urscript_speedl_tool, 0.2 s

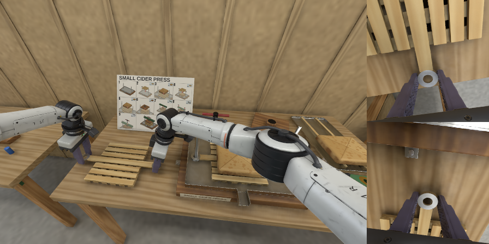R -111 532 384, -25 97 3, -13 0 -99, 40. L -440 532 426, -21 98 3, -14 0 -99, 40. Base. Head 0 38. Camera 1298, 0 62 79, 100 0 0

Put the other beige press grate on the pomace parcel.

speedl(in_tool([-0.011, -0.002, -0.125, 0.00, 0.00, 0.00]), a=5) # right
rq_move(254) # right
speedl(in_tool([-0.006, -0.005, -0.128, 0.00, 0.00, 0.00]), a=5) # left
rq_move(196) # left
set_base([0.000, 0.000, 0.00])
set_head([0.00, 0.00])
